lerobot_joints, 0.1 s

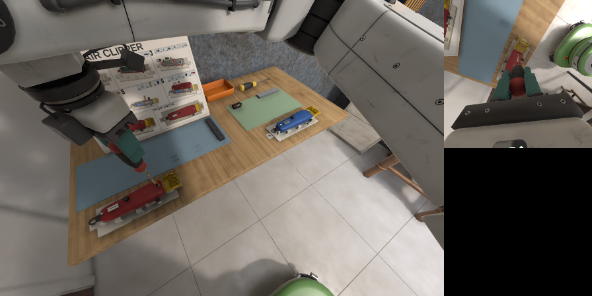R joints 20 97 -79 118 102 -96 -30, 734 243 1067, 0 -1 -100, -77 -63 0, 29. Torso joints 393. Base. Head -28 54. Camera 506 161 1304, 51 -27 -81, -47 -88 0
{"j1.pos": 20.5, "j2.pos": 97.4, "j3.pos": -78.9, "j4.pos": 118.3, "j5.pos": 102.0, "j6.pos": -96.5, "j7.pos": -30.1, "grip.pos": 31, "t1.pos": 392.9, "forward.pos": 0.0, "left.pos": 0.0, "turn_left.pos": 0.0, "pan.pos": -28.0, "tilt.pos": 54.4}

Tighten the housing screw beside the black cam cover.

{"j1.pos": 19.8, "j2.pos": 95.5, "j3.pos": -77.5, "j4.pos": 118.0, "j5.pos": 100.8, "j6.pos": -98.7, "j7.pos": -59.2, "grip.pos": 20, "t1.pos": 392.7, "forward.pos": -0.1, "left.pos": 0.1, "turn_left.pos": 0.0, "pan.pos": -28.0, "tilt.pos": 54.4}
